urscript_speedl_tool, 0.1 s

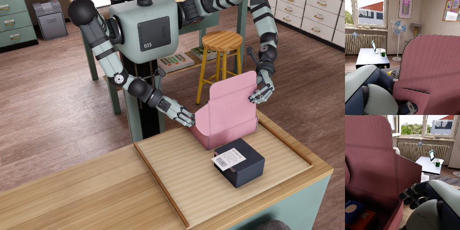R 21 672 888, 68 66 32, 46 -5 -89, 63, tips 13 1 105, 18 77 106, 3 77 106, -11 77 102. L 238 634 912, -71 56 -44, -48 8 88, 1, tips 12 -25 103, 17 -38 104, 3 -39 105, -9 -41 100. Base. Camera 1683, -3 60 80, 100 5 0

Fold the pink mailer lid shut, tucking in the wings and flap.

speedl(in_tool([-0.071, 0.111, -0.110, 0.01, 0.16, 0.18]), a=5) # right
rq_move(56) # right
set_thumb([0.000, 0.000, 0.000]) # right
set_index([0.000, 0.000, 0.000]) # right
set_middle([0.000, 0.000, 0.000]) # right
set_ring([0.000, 0.000, 0.000]) # right
speedl(in_tool([-0.007, 0.004, 0.009, 0.00, 0.00, 0.00]), a=5) # left
rq_move(255) # left
set_thumb([0.000, 0.000, 0.000]) # left
set_index([0.000, 0.000, 0.000]) # left
set_middle([0.000, 0.000, 0.000]) # left
set_ring([0.000, 0.000, 0.000]) # left
set_base([0.000, 0.000, 0.00])
